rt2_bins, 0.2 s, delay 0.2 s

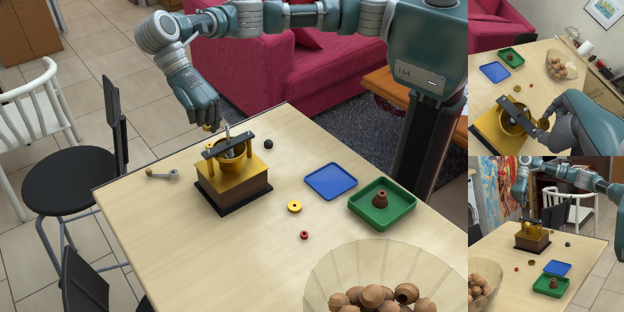R 610 -197 226, -1 0 -100, -6 100 0, 9, tips 15 30 124, 16 64 125, 7 45 63, -10 43 55, -22 42 51. Camera 1013 424 796, -45 -59 -67, -76 65 -7

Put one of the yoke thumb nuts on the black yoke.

0 128 128 123 128 129 128 255 128 128 128 128 128 128 128 128 128 128 128 128 128 128 128
